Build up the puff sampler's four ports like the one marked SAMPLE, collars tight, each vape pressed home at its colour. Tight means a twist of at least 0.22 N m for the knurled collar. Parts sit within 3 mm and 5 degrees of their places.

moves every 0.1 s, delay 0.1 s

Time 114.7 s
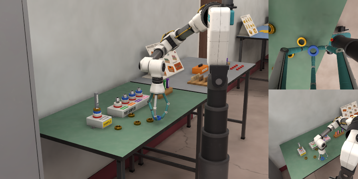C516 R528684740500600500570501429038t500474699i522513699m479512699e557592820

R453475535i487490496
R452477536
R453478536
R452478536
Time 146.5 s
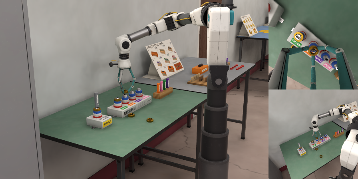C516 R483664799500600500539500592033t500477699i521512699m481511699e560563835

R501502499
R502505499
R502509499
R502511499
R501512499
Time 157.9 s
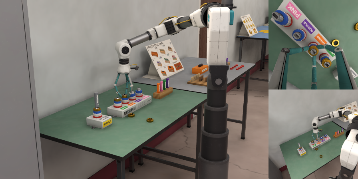C516 R483672800500600500470500405033t500477699i523507699m484515698e561569834

Ri465495488m517474490
hold
Rt500511497i483496495m510488496
R501499499t500501500i500499500m500501500
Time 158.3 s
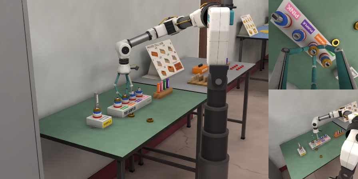C516 R483672800500600500469500405032t500477699i522507699m483514698e560569833

Rt500499500i501501500m499501500
Rt500499500i501502500m498500500
Rt500499500i501502500m498500500
Rt500498500i502502500m498501500
R501498500t500491500i506506500m492503500
R501496500t500490500i506507500m490502500
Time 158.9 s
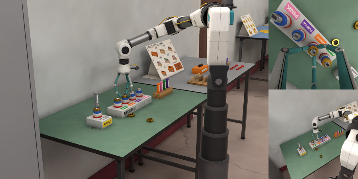C516 R483672799500600500468500405039t500474699i526509699m481516699e560570833

R502488498t500493500i504506500
R504476494t500498500i501504500m495500500
R509471486500497500500
R517474477500491500500
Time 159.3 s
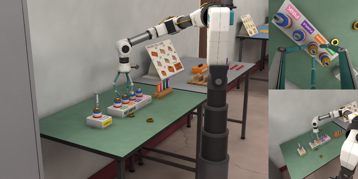C516 R484669799500600500468500405057t500464699i531516699m471518699e561568834

R523484470500486500500
R524494467500481500500
R524503467500479500500
R523508468500477500500
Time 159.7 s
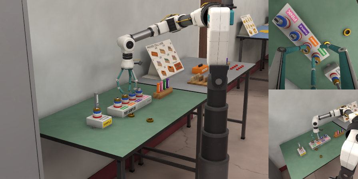C516 R490663791500600500481500402058t500464699i531517699m470518699e563566836

R523511469500477500500
R523513469500477500500
R523515469500477499500e495505496
R522516469500477500500
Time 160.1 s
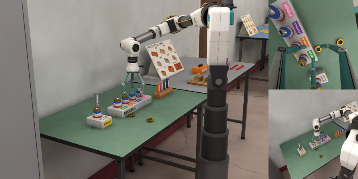C516 R497666780499600500508500400058t500464699i531517699m470518699e563568835

R522516470500477500500
R522516471500478500500
R523516470500478500500m500500501
R521516470500478500500
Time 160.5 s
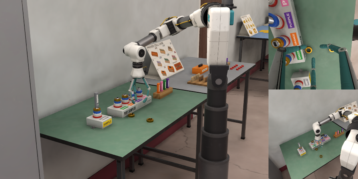C516 R505672771500600500534500406058t500464699i531517699m470518699e560570833

R522516470500477500500
R522517470500477500500
R522517470500477500500
R522517470500477500500
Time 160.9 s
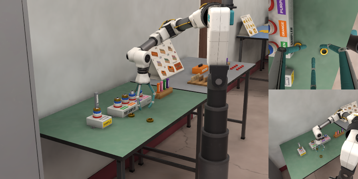C516 R512678761500600500558500419058t500464699i531517699m469518700e557574830

R521518472500478500500e489510488
R519518474500479500500
R515515480500484500500
R509509488500490500500
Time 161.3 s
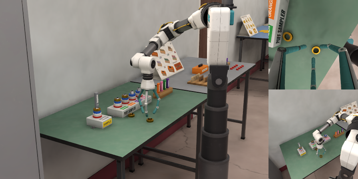C516 R518685751500600500577500436058t500464699i531517699m469518700e553578826

hold
hold
hold
R500507499t500502500i498499500m503498500
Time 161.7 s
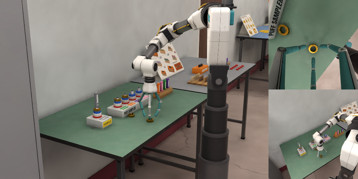C516 R520687749500600500583500444058t500464699i531517699m469518700e552580824

R500515500t500504500i496498500m504497500
R500516499t500504500i496498500m505497500
R501512500t500504500i496498500m505497500
R501506499t500504500i496498500m505497500
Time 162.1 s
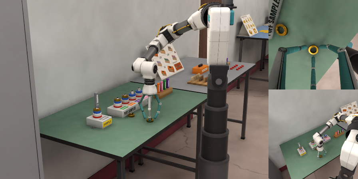C516 R520691749500600500583500443050t500468699i527516699m473516700e552582823

Rt500504500i496498500m505497500
Rt500504500i496498500m505497500
Rt500504500i496498500m505497500
Rt500504500i496498500m501499499
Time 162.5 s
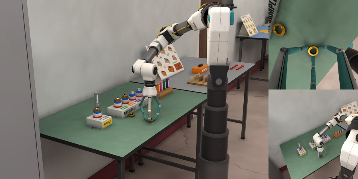C516 R520693749500600500583500443039t500473699i523513699m479512700e552582823

Rt500504500i500500499
Rt500505499i493496498m509495497
Rt500510497i485491495m517490495
Rt500510497m517490495
Rt500510497i485492495
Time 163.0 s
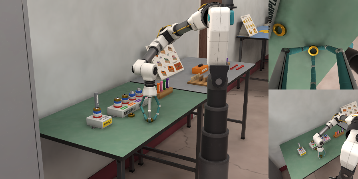C516 R520693749500600500582500443034t500476699i521512699m481511699e552582823

R499493503
R496483510500499500500
R493475519500494500500
R491474525500487500500
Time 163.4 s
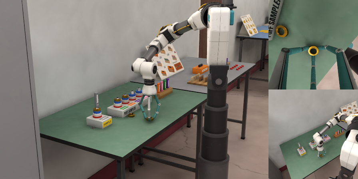C516 R519690751500600500583500444033t500476699i521512699m481511699e553581824

R490476529500481500500t500512496i483491494m517490494
R488479531500478500500t500514496i480490494m519489493
R488481532500477500500t500515495i478489493m522488492
R488482533500477500500e514479515
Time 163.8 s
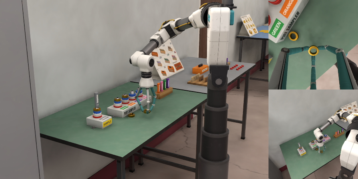C516 R516682761500600500593500463033t500477699i521512699m481511699e557574830

R487482533501477500500e514479515
R487483533501477500500t500514496e514482513
R487484533500477500500e516484513
R487484534500477500500e516485512
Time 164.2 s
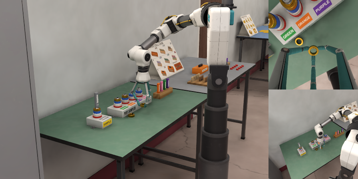C516 R511677772500600500599500489033t500477698i521512699m482511699e561567834

R487484534500477501500e516486511
R487484534500477501500e515487510
R488485533500477500500
R488485534501477500500
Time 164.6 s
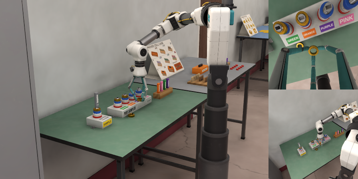C516 R506672784500600500599500516033t500477698i521512699m482511699e566562838

R488485534501477500500
R487485534500477500500
R487485534500477500500
R487485534500477501500
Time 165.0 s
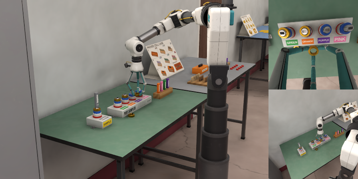C516 R502668796500600500591500542033t500477698i521512699m482511699e570559840

R487487534500476501500
R487488534501476501500
R487492534501477500500
R488498531501479500500
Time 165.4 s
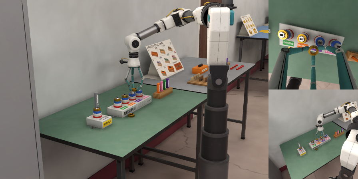C516 R497664808500600500576500565033t500477698i521512699m482511699e573557842

R491501524500483500500
hold
hold
R501499500
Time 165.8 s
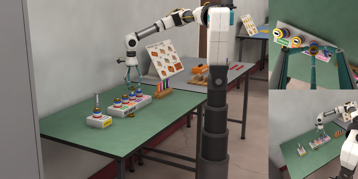C516 R494664816500600499563500578033t500477698i521512699m482511699e573557842

hold
hold
R501502499
R502506498
R502510498
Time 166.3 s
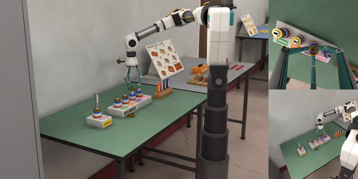C516 R494665816500600500563500578033t500477698i521512699m482511699e573558842

R502512499
R501512499
R501510499501503500500
R501506499501520500500e496502498
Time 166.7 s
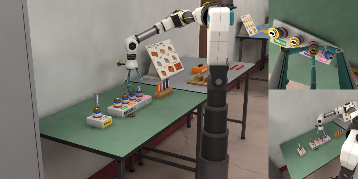C516 R495669816500600500563500578033t500477698i521512699m482511699e572559841

R501502499500539500500e498500499
R501500499500554501500
R501500499500561501500
R501500499500563500500
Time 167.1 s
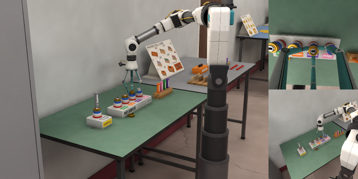C516 R495671816500600500590500543033t500477698i521512699m482511699e571559841

R501500499500563500500
R501500499500563500500
R502499499500559500500i477490492m522489492e500500500
R502499500500542500500
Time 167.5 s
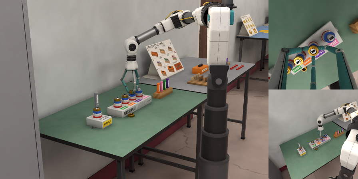C516 R494671816500600500596500472033t500477698i521512699m482511699e572560841

R502499500500523500500
hold
hold
hold
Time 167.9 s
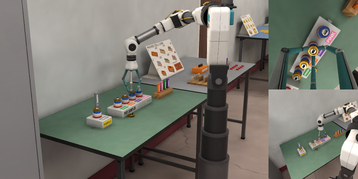C516 R494671816500600500584500446033t500477698i520512699m481511699e572560841

hold
R502499499t500507499i489495497m511494497
Rt500501500i500500501m500500501
Rt500499500i501500500m499501500
R502499499t500499500i501501500m499501500
R502499498t500498499i502501499m499501499
R503499497t500498500i502502500m499501500
R507499494t500491500i507504500m492505500
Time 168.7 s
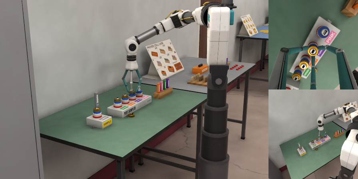C516 R495671816500600500584500446038t500474699i522513699m479512700e572560841

R512499493t500490501
R519499499t500491501
R525499506t500498501
R529499503t500502500i501500501
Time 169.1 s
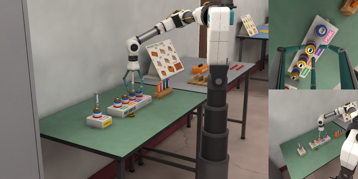C516 R498671815500600500584500446057t500461699i528517699m471517700e574559842

R528499493t500505500
R518498478t500507499i501500500
R506498469t500508499
R490498466t500508499
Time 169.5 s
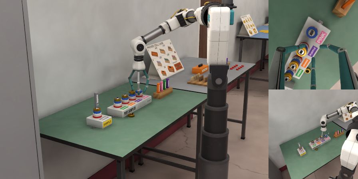C516 R506671815500600500584500445060t500459700i530517700m471517700e581558844

R476498465t500507499
R467497480
R469497500t500492502
R481498519t500489502
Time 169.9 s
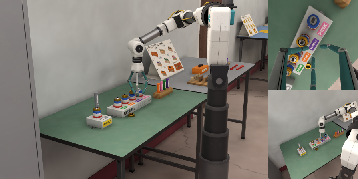C516 R502671806500600500584500445049t500475698i530517699m471517700e574560842

R495499529t500490502
R510500531t500492501
R524500527t500497500
R530500511t500502499
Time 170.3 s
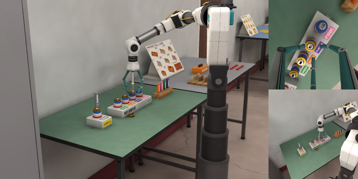C516 R497671813500600500584500446060t500459700i530517699m471517700e574560842

R528499494t500505499e518492507
R517498478t500506499
R505498469t500507500
R490498466t500508499
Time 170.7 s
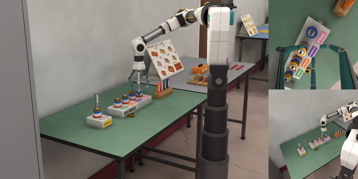C516 R507672815500600500584500445060t500459700i530517699m471517700e580558844

R476497466
R466497480
R468497501t500492502
R480498519t500489502
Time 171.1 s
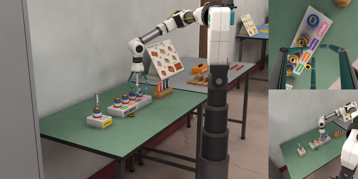C516 R502672806501600500584500445050t500474697i530517699m471517700e573560842

R495499529t500491502
R511500530t500494501
R523500526t500498500
R529500511t500503500
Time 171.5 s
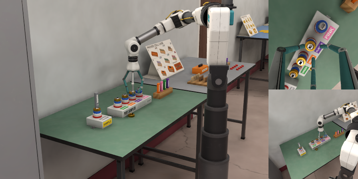C516 R497671813500600500584500446060t500459700i530517699m471517700e573560842

R528499495t500506499
R518499479t500507499
R507499469t500509499
R490498463t500509499
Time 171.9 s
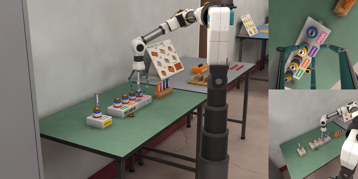C516 R506672815500600500584500445060t500459700i530517699m471517700e580558844

R475498460t500508499
R463497475
R465498501t500493501e477502491
R476498525t500496501
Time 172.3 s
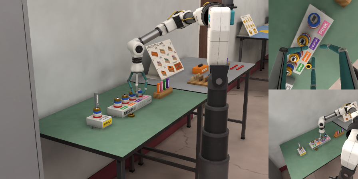C516 R501672805500600500584500445053t500470699i530517699m471517700e573561841

R486498537500496501500
R494499532500478501500
R498499518500456500500
R500499505500440500500
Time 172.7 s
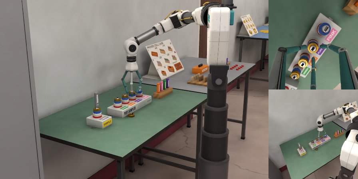C516 R494672815500600500588500452056t500466700i530517699m471517700e571560841

R500498499500433500500
R501498498500431501500
R501498498500431501500e499498500
R501499498500431501500
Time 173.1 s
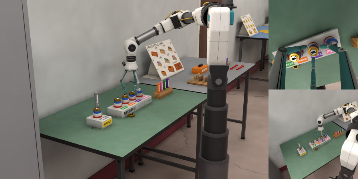C516 R494672816500600500597500522056t500466700i530517699m471517700e571561841

R500498498500435500500
R501499498501453500500
hold
hold
